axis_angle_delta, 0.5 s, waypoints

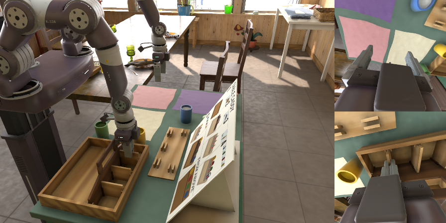R 391 -141 921, 0 0 -100, -3 -100 0, 5. L 409 301 1048, 0 0 -100, 0 -100 0, 94. Base. Camera 695 -816 1538, -19 83 -52, 98 21 -2

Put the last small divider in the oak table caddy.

right position: -0.1 0.0 -0.7; rotation: 0.09 -0.14 -0.99 0.5; gripper: 0.0
left position: 0.0 0.0 0.0
base: 0.0 0.0 0.0
